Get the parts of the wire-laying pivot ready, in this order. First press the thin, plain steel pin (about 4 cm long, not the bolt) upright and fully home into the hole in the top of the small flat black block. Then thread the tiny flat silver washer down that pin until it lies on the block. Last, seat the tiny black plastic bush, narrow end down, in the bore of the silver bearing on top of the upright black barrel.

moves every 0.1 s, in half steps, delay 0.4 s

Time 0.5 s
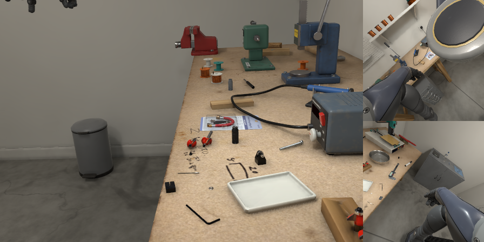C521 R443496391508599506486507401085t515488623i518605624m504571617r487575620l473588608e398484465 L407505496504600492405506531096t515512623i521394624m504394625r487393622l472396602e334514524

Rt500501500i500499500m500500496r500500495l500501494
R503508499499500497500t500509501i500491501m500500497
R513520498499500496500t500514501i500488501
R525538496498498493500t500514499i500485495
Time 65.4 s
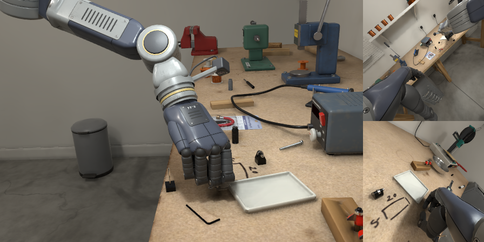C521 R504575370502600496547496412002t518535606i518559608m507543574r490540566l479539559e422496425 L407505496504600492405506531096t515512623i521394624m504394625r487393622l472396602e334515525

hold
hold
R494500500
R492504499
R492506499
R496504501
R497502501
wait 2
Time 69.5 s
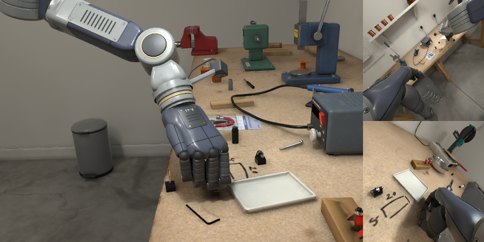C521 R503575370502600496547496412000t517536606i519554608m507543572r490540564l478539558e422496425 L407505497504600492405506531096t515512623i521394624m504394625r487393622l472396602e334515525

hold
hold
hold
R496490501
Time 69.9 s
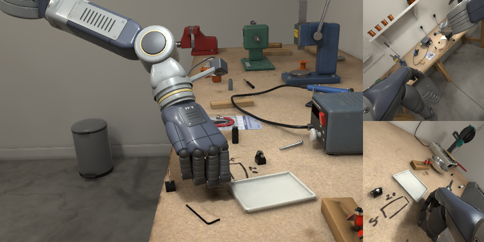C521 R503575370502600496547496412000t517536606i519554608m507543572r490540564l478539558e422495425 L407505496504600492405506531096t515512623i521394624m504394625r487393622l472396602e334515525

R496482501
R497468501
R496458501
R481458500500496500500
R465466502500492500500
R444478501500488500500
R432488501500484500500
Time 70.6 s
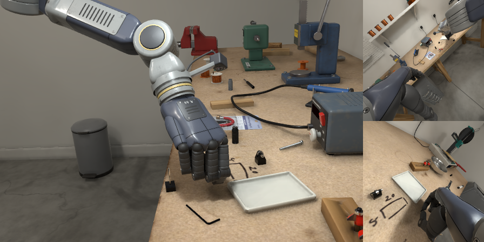C521 R503571370502600496547496412000t517536606i519554608m507543572r490540564l478539558e422493427 L407505496504600492405506531096t515512623i521394624m504394625r487393622l472396602e334515525

R438498501500486500500
R454502503498490499500
R477504500
R492504499500498500500
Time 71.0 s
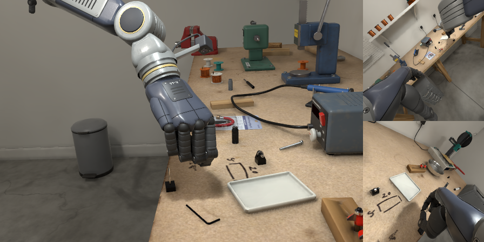C521 R496565370502600497552496414000t517536606i519554608m507543572r490540564l478539558e421484435 L407505497504600492405506531096t515512623i521394624m504394625r487393622l472396602e334515525

R496504499
hold
hold
R496498501
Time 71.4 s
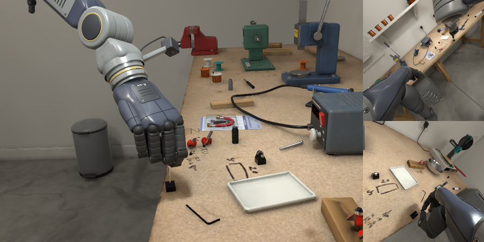C521 R487565370503600496558495419000t517536606i519554608m507543572r490540564l478539558e419476439 L407505496504600492405506531096t515512623i521394624m504394625r487393622l472396602e334515524

hold
hold
hold
hold
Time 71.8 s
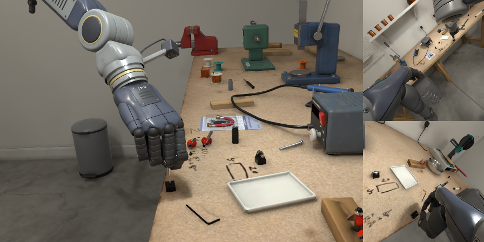C521 R487566370503600496558495419000t517536606i519554608m507543572r490540564l478539558e419476439 L407505496504600492405506531096t515512623i521394624m504394625r487393622l472396602e334515524

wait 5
R498500499
R498504499
hold
hold
hold
hold
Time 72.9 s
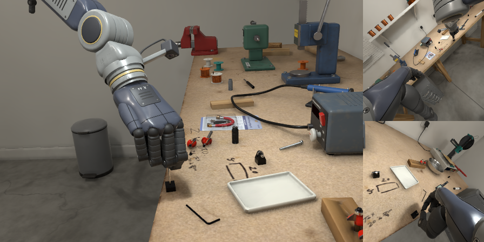C521 R487566370503600496558495419000t517536606i519554608m507543572r490540564l478539558e419476439 L407505496504600492405506531096t515512623i521394624m504394625r487393622l472396602e334515524

hold
R496498501
hold
hold
R496498499
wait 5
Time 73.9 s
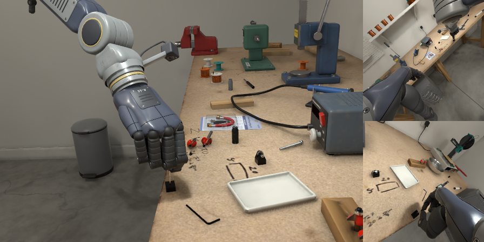C521 R486567370503600496558495419000t517536606i519554608m507543572r490540564l478539558e420477439 L407505497504600492405506531096t515512623i521394624m504394625r487393622l472396602e334515524

hold
hold
hold
hold
hold
R497496501
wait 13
R496500501 L496500501
R496504501 L496504501
R496504499e500512500 L497506501e502506501
hold
hold
R497496501500500500500
Rt500504501i500498500m500500502r500500502l500500502
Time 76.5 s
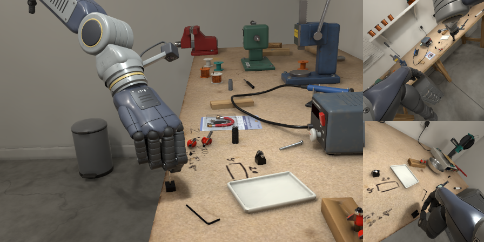C521 R486567370503600496558495419000t517536606i519554608m507543572r490540564l478539558e420477439 L407506497504600492405506531096t515512623i521394624m504394625r487393622l472396602e334515524

hold
Rt500500501i500499500
Rt500500499i500498499m499500500r500500499l501500500
Rt500500499m500500499l501500499
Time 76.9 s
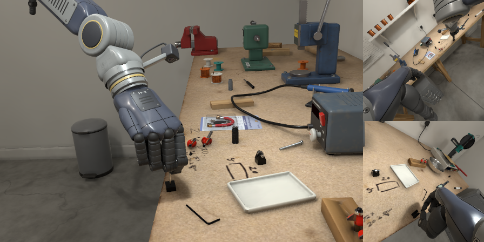C521 R486568370503600496558495419000t517537605i519553608m507543572r490540564l478539558e420478439 L407506497504600492405506531096t515512623i521394624m504394625r487393622l472396602e334516525

hold
Rm500500499r500501499l500500499 L496498499
Rl500500499
hold
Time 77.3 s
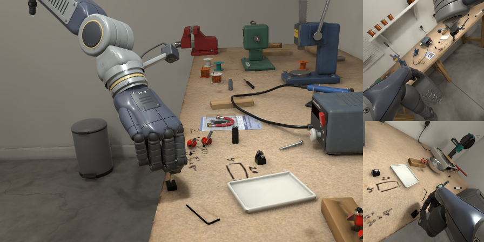C521 R486568370503600496558495419000t517538606i519552608m507543574r490540566l479539560e420478439 L407506497504600492405506531096t515512623i521394624m504394625r487393622l472396602e334516525

Rm500500499
hold
L496500501
R496500499 L496502501
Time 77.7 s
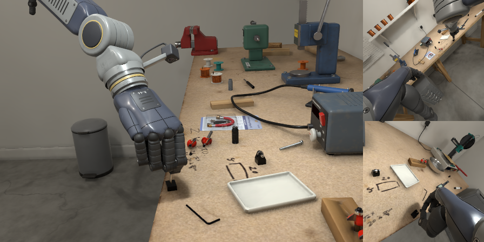C521 R486568370503600496558495419000t517539606i519551608m507543573r490540564l479539558e420478439 L407506496504600492405506531096t515512623i521394624m504394625r487393622l472396602e334516525

R496502499
hold
hold
R497498501
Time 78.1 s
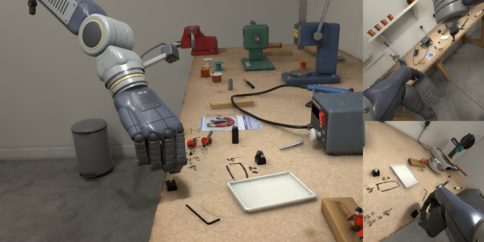C521 R486568370503600496558495419000t517539606i519551607m507543572r490541564l479539558e420478439 L407506496504600492405506531096t515512623i521394624m504394625r487393622l472396602e334516525

L496500501
hold
hold
hold
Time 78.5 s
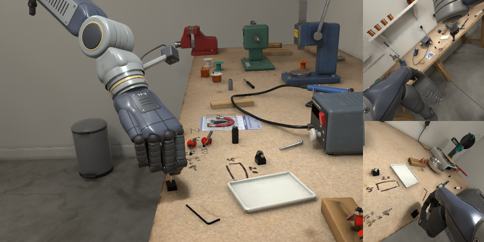C521 R486568370503600496558495419000t517539606i519551607m507543572r490541564l479539558e420478438 L407507496504600492405506531096t515512623i521394624m504394625r487393622l472396602e334516524

hold
hold
hold
hold
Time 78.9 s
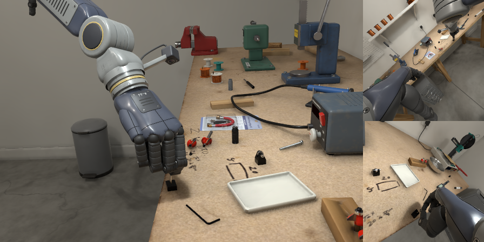C521 R486568370503600496558495419000t517539606i519551607m507543572r490541564l479539558e420478439 L407507497504600492405506531096t515512623i521394624m504394625r487393622l472396602e334516525

hold
hold
hold
hold
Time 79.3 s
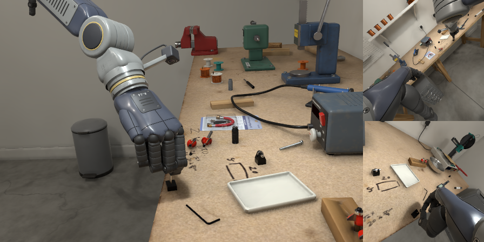C521 R486568370503600496558495419000t517539606i519551607m507543572r490541564l479539558e420478439 L407507497504600492405506531096t515512623i521394624m504394625r487393622l472396602e334516524

hold
R496500501
R496504501
R496508501
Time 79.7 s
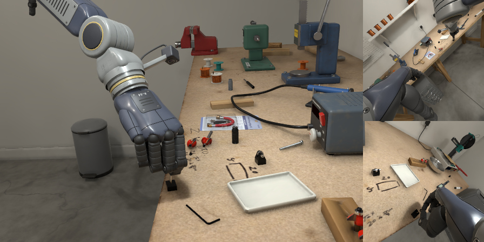C521 R486568370503600496558495419000t517539606i519551607m507543572r490541564l479539558e420478439 L407507497504600492405506531096t515512623i521394624m504394625r487393622l472396602e334516524

R496510501
R496510501
R496510499
R496510499
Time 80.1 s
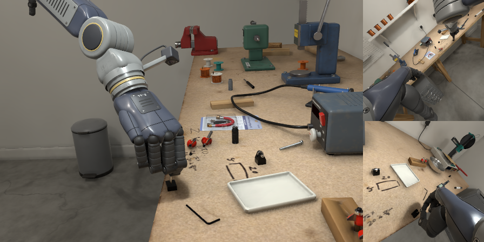C521 R486569370503600496558495419000t517539606i519551607m507543572r490541564l479539558e420479439 L407507497504600492405506531096t515512623i521394624m504394625r487393622l472396602e334516525

R496510501
R497508501
R497506501
hold
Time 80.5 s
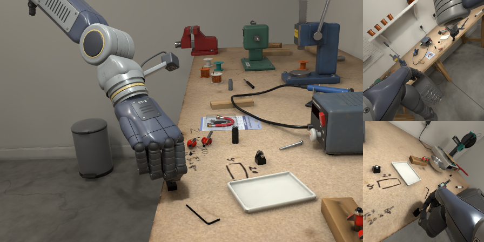C521 R486571370503600496559495419000t517539606i519551607m507543572r490541564l479539558e420481438 L407507497504600492405506531096t515512623i521394624m504394625r487393622l472396602e334516524

hold
hold
Ri500501500
Rt500498500i499504500m500500501r500500501l500500501
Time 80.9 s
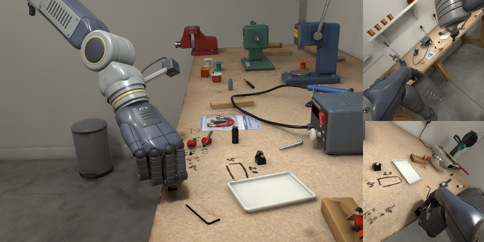C521 R486574370503600496558496419000t517539606i519551607m507543572r490541564l479539558e420483438 L407507497504600492405506531096t515512623i521394624m504394625r487393622l472396602e334516525

Rt500496500i499507500m500500502
Ri499507500r500500502l500500501
Rl500500501
hold
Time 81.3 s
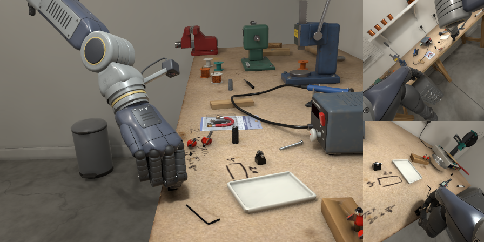C521 R486574370503600496558495419000t517539606i519551607m507543572r490541564l479539558e420483438 L407507497504600492405506531096t515512623i521394624m504394625r487393622l472396602e334516524

Rm500500501
hold
hold
R498490499
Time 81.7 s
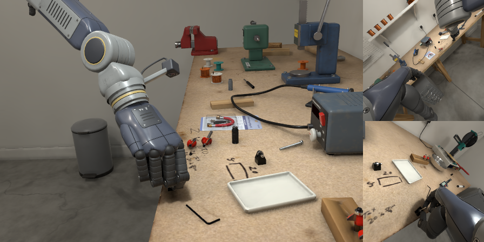C521 R486574370503600496558495419001t517535606i518558607m507543574r490541566l479539559e420483438 L407507497504600492405506531096t515512623i521394624m504394625r487393622l472396602e334516524

R498480499
R496470499
R496466501
R496462501
R497464503
R501474515504502495500
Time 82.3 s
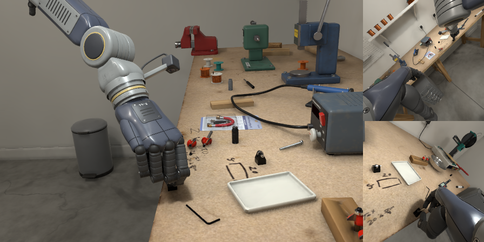C521 R486571370503600496558495419002t517535606i518560607m507543574r490541566l479539560e420481438 L407507497504600492405506531096t515512623i521394624m504394625r487393622l472396602e334516524

R506486530509504486500
R511492546516504480500
R514492560520506475500
R516494567520508473500
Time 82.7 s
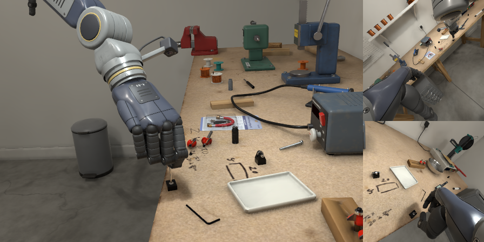C521 R486565370503600496558496419002t517535606i518560607m507543574r490541566l479539560e419475439 L407507497504600492405506531096t515512623i521394624m504394625r487393622l472396602e334516525

R515498569520508473500
R516502567520508473500
R516506563518506473500e506464470
R511514551514504478500e507490479
